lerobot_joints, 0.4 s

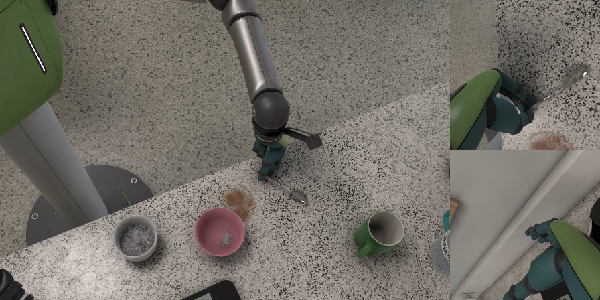R joints 28 29 -12 129 18 -80 129, 587 -198 303, 73 66 -15, 56 -72 -42, 96, tips 15 -12 123, 21 106 124, 4 106 125, -13 107 122, -28 104 102. L joints 48 52 -57 99 61 -89 135, 534 274 18, 14 -56 -81, 4 -82 57, 0, tips 14 -37 124, 24 -53 125, 5 -52 125, -10 -43 56, -22 -42 51. Camera 678 -141 954, -24 38 -89, 77 63 6
{"right_j1.pos": 27.9, "right_j2.pos": 29.3, "right_j3.pos": -12.3, "right_j4.pos": 128.6, "right_j5.pos": 18.4, "right_j6.pos": -79.6, "right_j7.pos": 129.1, "right_grip.pos": 100, "right_thumb_x.pos": 14.9, "right_thumb_y.pos": -12.0, "right_thumb_z.pos": 123.1, "right_index_x.pos": 21.1, "right_index_y.pos": 105.6, "right_index_z.pos": 124.2, "right_middle_x.pos": 3.9, "right_middle_y.pos": 106.3, "right_middle_z.pos": 125.3, "right_ring_x.pos": -12.6, "right_ring_y.pos": 106.7, "right_ring_z.pos": 121.6, "right_little_x.pos": -28.1, "right_little_y.pos": 104.4, "right_little_z.pos": 102.2, "left_j1.pos": 48.2, "left_j2.pos": 52.1, "left_j3.pos": -57.4, "left_j4.pos": 98.6, "left_j5.pos": 60.6, "left_j6.pos": -88.6, "left_j7.pos": 135.5, "left_grip.pos": 0, "left_thumb_x.pos": 14.5, "left_thumb_y.pos": -37.4, "left_thumb_z.pos": 123.9, "left_index_x.pos": 23.7, "left_index_y.pos": -53.1, "left_index_z.pos": 125.4, "left_middle_x.pos": 5.3, "left_middle_y.pos": -51.9, "left_middle_z.pos": 124.9, "left_ring_x.pos": -9.9, "left_ring_y.pos": -43.1, "left_ring_z.pos": 55.7, "left_little_x.pos": -21.7, "left_little_y.pos": -41.6, "left_little_z.pos": 50.9}

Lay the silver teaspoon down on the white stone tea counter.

{"right_j1.pos": 27.9, "right_j2.pos": 29.2, "right_j3.pos": -12.4, "right_j4.pos": 128.6, "right_j5.pos": 18.3, "right_j6.pos": -79.6, "right_j7.pos": 129.1, "right_grip.pos": 100, "right_thumb_x.pos": 14.9, "right_thumb_y.pos": -12.0, "right_thumb_z.pos": 123.1, "right_index_x.pos": 21.1, "right_index_y.pos": 105.6, "right_index_z.pos": 124.3, "right_middle_x.pos": 3.9, "right_middle_y.pos": 106.3, "right_middle_z.pos": 125.3, "right_ring_x.pos": -12.6, "right_ring_y.pos": 106.7, "right_ring_z.pos": 121.6, "right_little_x.pos": -28.1, "right_little_y.pos": 104.3, "right_little_z.pos": 102.2, "left_j1.pos": 48.2, "left_j2.pos": 52.1, "left_j3.pos": -57.4, "left_j4.pos": 98.6, "left_j5.pos": 60.6, "left_j6.pos": -88.6, "left_j7.pos": 135.4, "left_grip.pos": 18, "left_thumb_x.pos": 14.4, "left_thumb_y.pos": -29.7, "left_thumb_z.pos": 123.9, "left_index_x.pos": 23.8, "left_index_y.pos": -61.5, "left_index_z.pos": 125.4, "left_middle_x.pos": 5.3, "left_middle_y.pos": -64.6, "left_middle_z.pos": 124.6, "left_ring_x.pos": -9.9, "left_ring_y.pos": -42.1, "left_ring_z.pos": 57.6, "left_little_x.pos": -20.7, "left_little_y.pos": -39.6, "left_little_z.pos": 53.9}
